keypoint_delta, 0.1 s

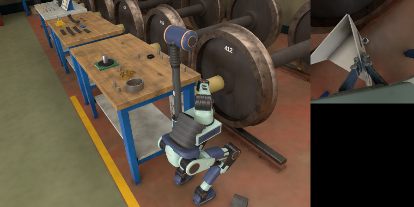R 192 1304 2110, 27 95 17, 22 11 -97, 2. Base. Camera 1730, -5 55 84, 100 9 0

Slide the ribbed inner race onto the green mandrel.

R501500500502500497500499506 B500500500
